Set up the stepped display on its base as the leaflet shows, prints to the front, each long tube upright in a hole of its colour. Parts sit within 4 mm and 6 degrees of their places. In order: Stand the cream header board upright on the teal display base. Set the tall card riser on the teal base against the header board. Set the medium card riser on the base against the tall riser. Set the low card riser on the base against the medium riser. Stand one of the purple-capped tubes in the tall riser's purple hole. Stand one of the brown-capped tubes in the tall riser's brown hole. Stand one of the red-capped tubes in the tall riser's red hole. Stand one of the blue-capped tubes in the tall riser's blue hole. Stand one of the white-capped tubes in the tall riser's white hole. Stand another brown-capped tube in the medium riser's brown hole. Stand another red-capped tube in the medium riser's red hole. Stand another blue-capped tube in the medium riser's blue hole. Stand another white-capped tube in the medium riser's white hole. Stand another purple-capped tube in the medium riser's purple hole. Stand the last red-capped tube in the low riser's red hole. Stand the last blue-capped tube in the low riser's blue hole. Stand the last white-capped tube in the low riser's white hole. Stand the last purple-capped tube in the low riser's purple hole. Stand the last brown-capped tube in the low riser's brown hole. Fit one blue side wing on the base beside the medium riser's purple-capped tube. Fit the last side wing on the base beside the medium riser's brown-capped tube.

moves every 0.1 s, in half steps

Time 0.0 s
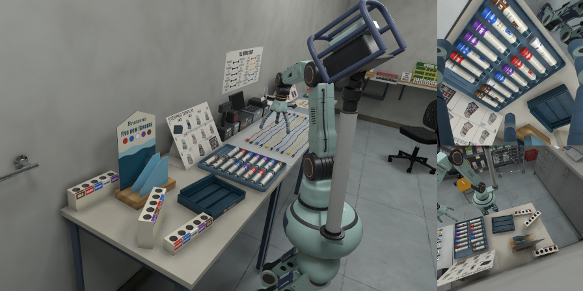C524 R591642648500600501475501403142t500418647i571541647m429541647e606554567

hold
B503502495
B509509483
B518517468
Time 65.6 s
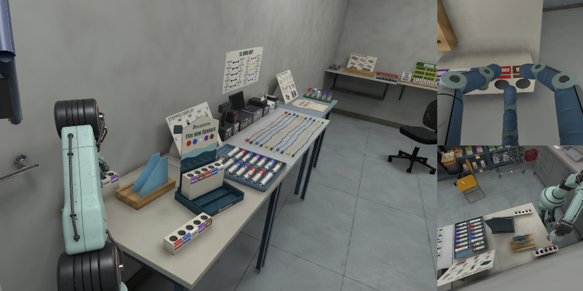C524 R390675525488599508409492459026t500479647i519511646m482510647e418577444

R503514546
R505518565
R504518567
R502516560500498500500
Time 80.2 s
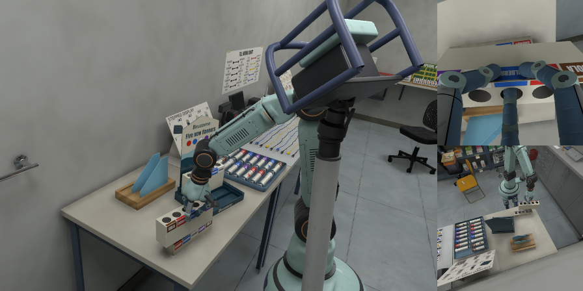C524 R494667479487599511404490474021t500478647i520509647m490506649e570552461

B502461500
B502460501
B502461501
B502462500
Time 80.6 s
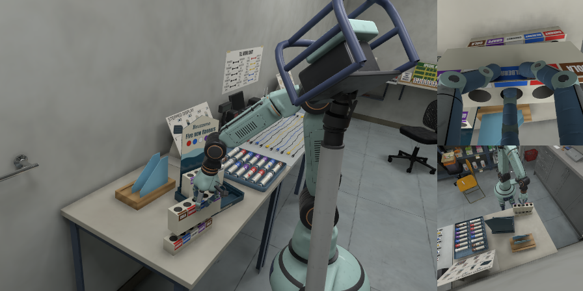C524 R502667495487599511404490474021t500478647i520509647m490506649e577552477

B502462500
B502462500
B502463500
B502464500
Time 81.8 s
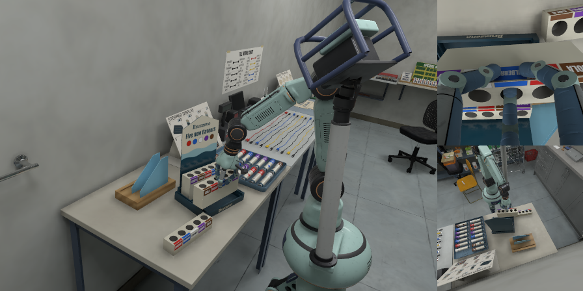C524 R521667536487599511404490474021t500478647i520509647m490506649e597552518

B501472500
B501473500
B502475500
B502476500
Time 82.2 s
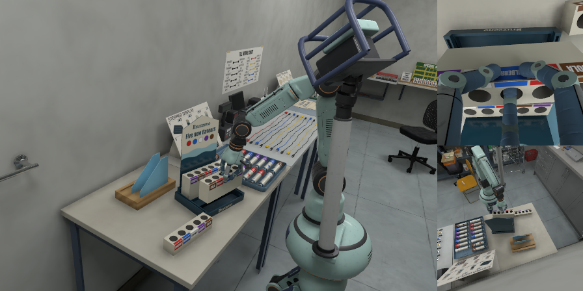C524 R526667547487599511404490474021t500478647i520509647m490506649e602552529

B501478500
B501480500
B501481500
B501482500
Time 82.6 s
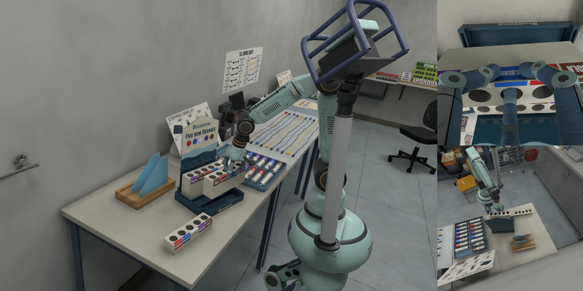C524 R530667555487598511404490474021t500478647i520509647m490506649e606552537

B501483500
B501485500
B501487500
B500488500
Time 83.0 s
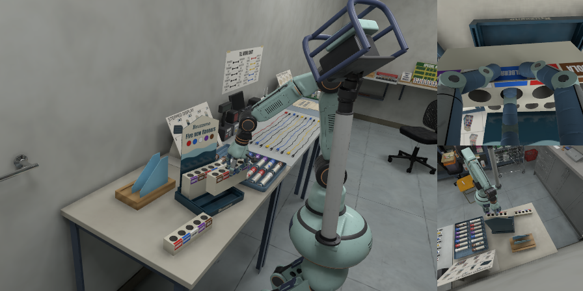C524 R533667561487599511404490474021t500478647i520509647m490506649e608552543

B500490500
B501491500
B501493500
B500494500
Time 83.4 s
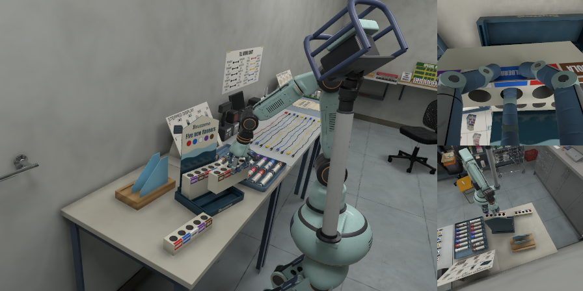C524 R535667565487599511404490474021t500478647i520509647m490506649e610552547

B500496500
hold
hold
hold
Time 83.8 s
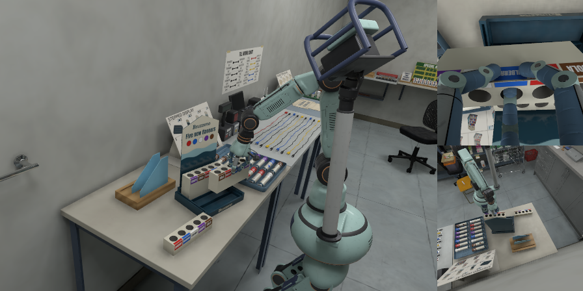C524 R535667566487599511404490474021t500478647i520509647m490506649e611552548

hold
hold
R489506493
R473514485500502502500
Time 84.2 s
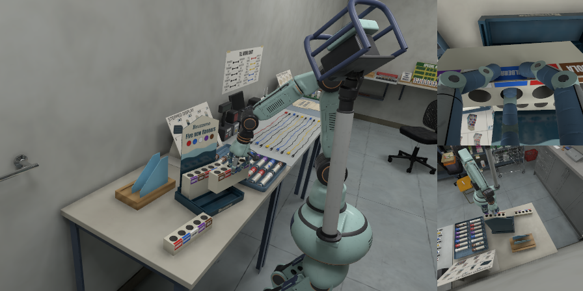C524 R534668565487598511404490474021t500478647i520509647m490506649e610552548

R451526474501502504500
R438532469501502504500
R443530472501502504500
R456526479
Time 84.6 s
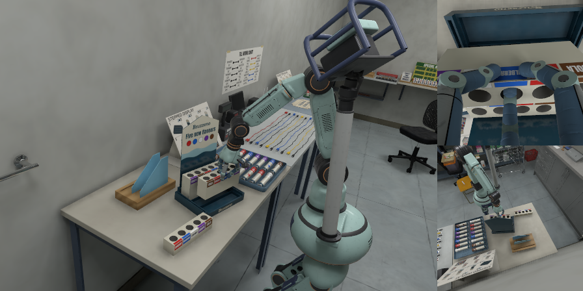C524 R522674559484598512404488476021t500478647i520509647m490506649e598556548

R475516492500502502500
R487510501
R493506504
R493504504
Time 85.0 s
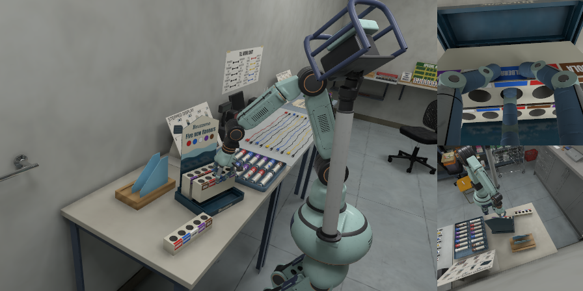C524 R519677558484598512404487477021t500478647i520509647m490506649e593558548

R495504505
R497504503
R500502502
R500502502
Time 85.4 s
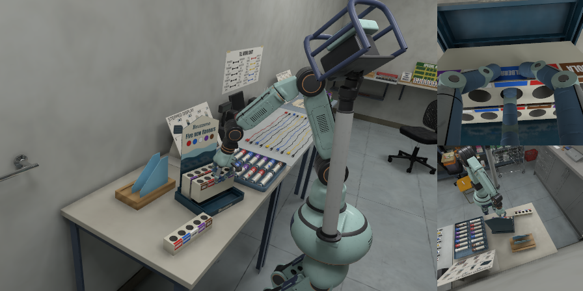C524 R518678559484598512404487477021t500478647i520509647m490506649e592558548

hold
hold
R500498500
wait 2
R500502502
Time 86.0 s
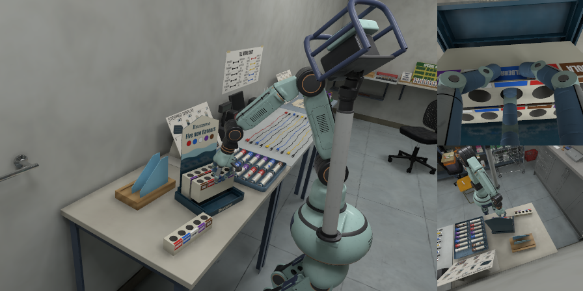C524 R518678559484598512404487477021t500478647i520509647m490506649e592558548

R498504501
R496506501
R495510503500500502500
R497516503
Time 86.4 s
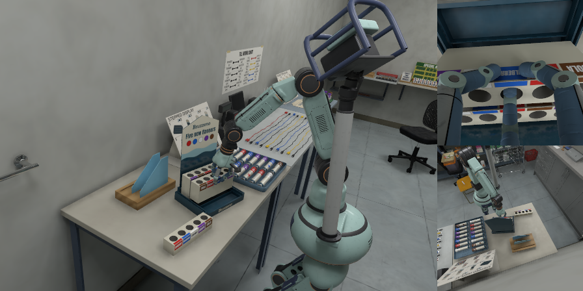C524 R517679560483598511404486477021t500478647i520509647m490506649e591559549

R500520502
R500524500
R500524500
R500522500
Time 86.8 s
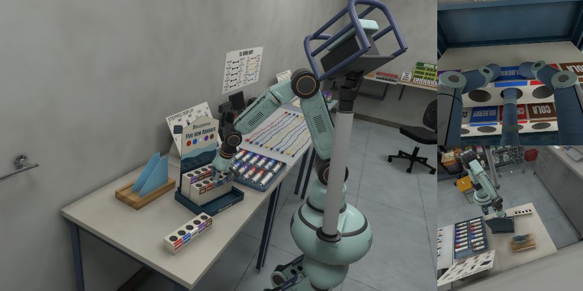C524 R517684560483598511404486477021t500478647i520509647m490506649e587561549

R500518500
R500512500
R500506500
hold
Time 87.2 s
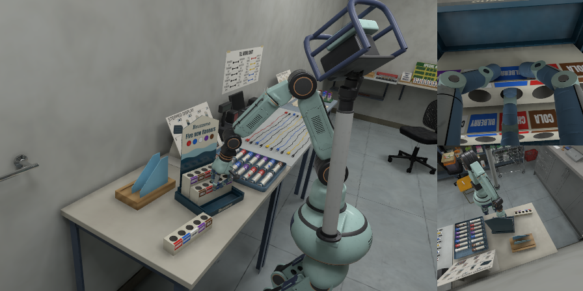C524 R516687560483598511404486477021t500478647i520509647m490506649e585562549

hold
Ri498501500m507496497
Rt500501500i499500500m502499499
Rt500499500i501501500m499500500
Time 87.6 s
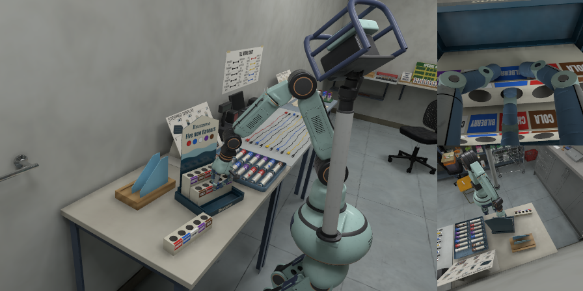C524 R517687560483598511404486477022t500478647i521509647m489506650e585562549

Rt500496500i503502500m497501500
Rm498501499
hold
Rt500501500
